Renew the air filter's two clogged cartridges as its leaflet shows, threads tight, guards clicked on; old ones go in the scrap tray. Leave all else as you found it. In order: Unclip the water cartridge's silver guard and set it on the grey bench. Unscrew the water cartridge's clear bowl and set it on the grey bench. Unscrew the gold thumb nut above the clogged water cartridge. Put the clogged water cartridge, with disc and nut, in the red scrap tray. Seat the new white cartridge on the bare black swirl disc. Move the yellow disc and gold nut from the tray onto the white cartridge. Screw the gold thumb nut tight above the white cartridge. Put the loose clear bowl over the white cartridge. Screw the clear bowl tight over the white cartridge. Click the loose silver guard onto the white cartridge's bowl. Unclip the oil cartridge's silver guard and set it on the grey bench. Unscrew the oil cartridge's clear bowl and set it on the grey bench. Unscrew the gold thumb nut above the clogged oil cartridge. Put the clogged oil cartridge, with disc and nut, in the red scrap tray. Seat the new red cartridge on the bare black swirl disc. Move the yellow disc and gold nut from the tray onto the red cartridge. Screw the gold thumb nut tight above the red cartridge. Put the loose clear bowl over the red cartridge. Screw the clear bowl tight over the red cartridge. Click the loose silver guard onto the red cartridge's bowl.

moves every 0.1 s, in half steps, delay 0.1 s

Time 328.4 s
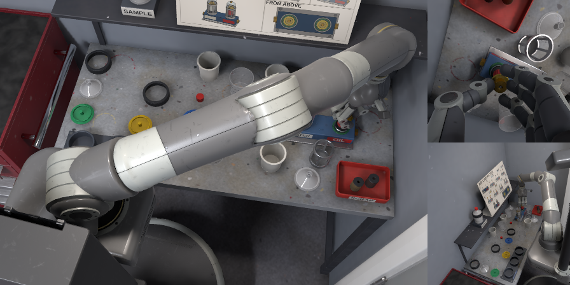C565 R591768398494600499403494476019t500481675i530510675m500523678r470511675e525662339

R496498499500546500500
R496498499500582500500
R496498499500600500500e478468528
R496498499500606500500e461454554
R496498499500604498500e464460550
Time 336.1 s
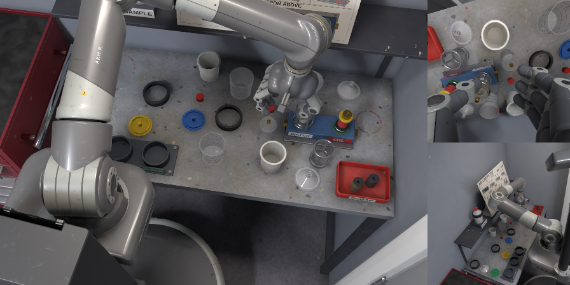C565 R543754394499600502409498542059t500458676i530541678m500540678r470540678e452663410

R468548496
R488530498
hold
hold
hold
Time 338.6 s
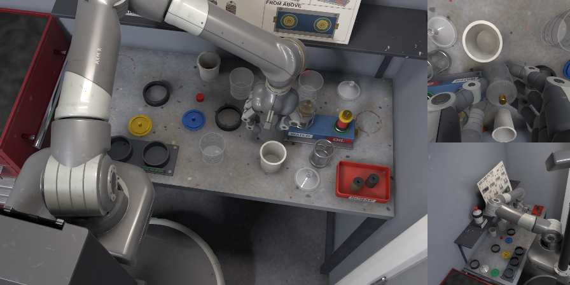C565 R538769394499600501405499530043t500469675i530526677m500536679r470526676e447672414

R530398502500480502500
R544400504500482500500
R556408504500482500500
R568418505500480502500
R582430507500480502500
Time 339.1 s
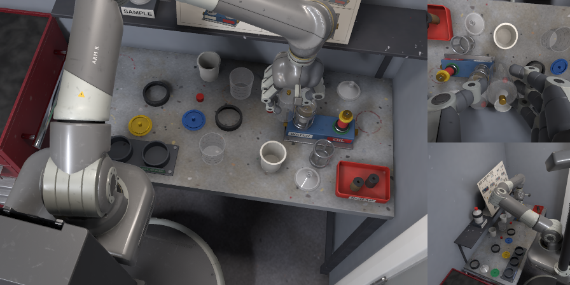C565 R549742395499600500401499512043t500469675i530526677m500536678r470526676e452655406

R594448508500480500500
R600466509500480498500
R604490509500480498500
R604512507502482498500
R594542508502482498500
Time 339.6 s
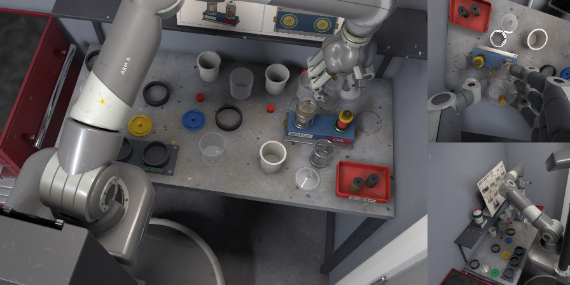C565 R576733397498600499400498493043t500469675i530526677m500536678r470526676e476654398

R576564506502480498500
R548568505502480498500
R522558504502482498500i500499500m500486497r500499500
R506534501
R498512502500496498500
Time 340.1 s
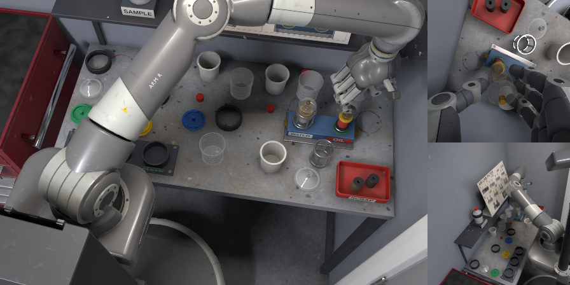C565 R590747398497600499403497476043t500469675i530526677m500535678r470525676e494666393

hold
R498500500500500498500
R500500500
hold
R500502502
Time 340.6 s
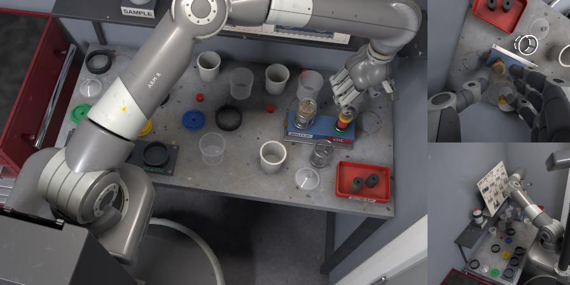C565 R590748398498600500403498475043t500469675i530525677m500535678r470525676e494666393

R502514502501500504500
R504528501501500506500
R504530499
R500526500
R498530502
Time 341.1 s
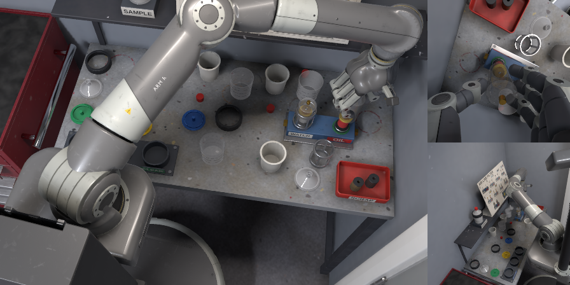C565 R591753399495600500403496475043t500469675i530525677m500535678r470525676e496669392

R498540500
R500548498
R500546500
R500536500
R500524502
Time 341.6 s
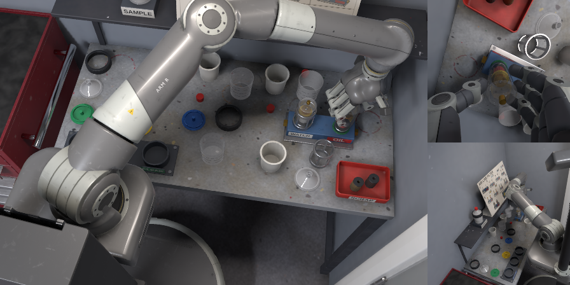C565 R591765399495600500403496475043t500469675i530525677m500535678r470525676e497675394

R500512500
hold
hold
R500500498500540500500
R500500498500580500500
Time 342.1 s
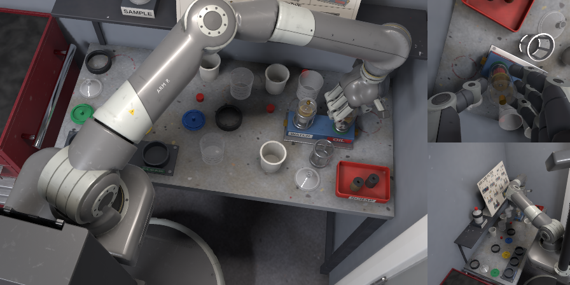C565 R591767399496600500402496479043t500469675i530525677m500536679r470525676e498676394

R498500498500592500500e491530517
R498500498500586500500t500506499m500488497
R498500500500552500500t500502500m500496499
R496500501t500499500i500501500m500501500r500501500
R496500501500502500500t500498500i500502500m500503500r500502500
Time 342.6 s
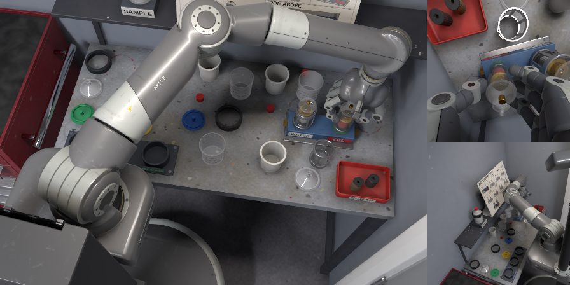C565 R590767398497600503410496544044t500468675i530525677m500536678r470525676e496682398

Rt500497499i500504500m500504500r500504500
Rt500497499i500505500m500505500r500505500
Rt500493500i500510501m500504500r500510501
Rt500492501i500510501m500501500r500510501
R500500500t500495501m500499500r500508501
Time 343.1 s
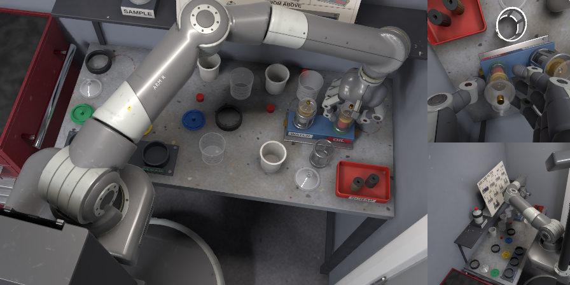C565 R590767398497600503410496544055t500462675i530533677m500541678r470533677e495682398

hold
hold
R500500500500492500500
R500500500500456500500
R500498500500418500500
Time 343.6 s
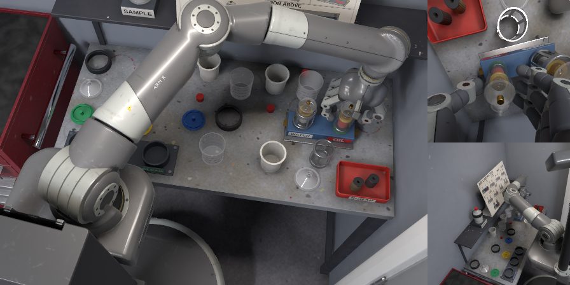C565 R590767398496600502407496538058t500459676i530538678m500540678r470538678e495682398

R500498500500400498500
R500498502500398498500
R500498502500398500500
R500500502500398500500
R500500502500398498500
